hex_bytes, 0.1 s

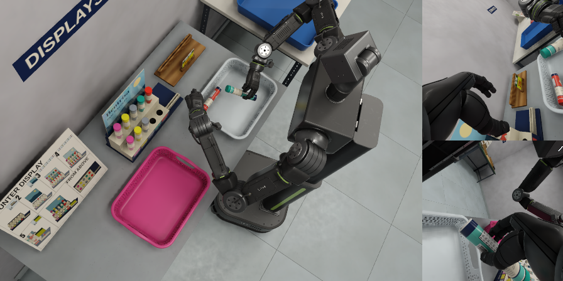R 355 1439 783, -39 89 -25, 7 -24 -97, 23, tips 13 22 104, 20 57 105, 4 57 105, -9 35 47, -18 35 43. L 115 1319 659, -18 93 33, -2 33 -94, 54, tips 13 -6 104, 20 -73 105, 5 -73 105, -9 -34 55, -18 -33 50. Base. Camera 1641, 13 93 36, 99 -14 0

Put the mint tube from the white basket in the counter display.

7C08407BD7987A0747E778008008008008008008008008008008008008008008008C178B7B288687187D534800800800800800800800800800800800800800800800800800800
